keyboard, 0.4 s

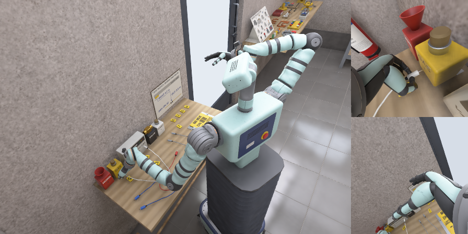R 116 595 1061, -92 23 -32, -29 16 94, 81, tips 13 -10 103, 18 89 104, 3 90 105. L -457 1150 767, -23 91 33, 56 -16 81, 3, tips 15 -27 90, 16 -47 92, 5 -37 55. Base. Camera 1186, -8 67 73, 99 11 0

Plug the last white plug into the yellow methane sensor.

L> a8 w5 x2
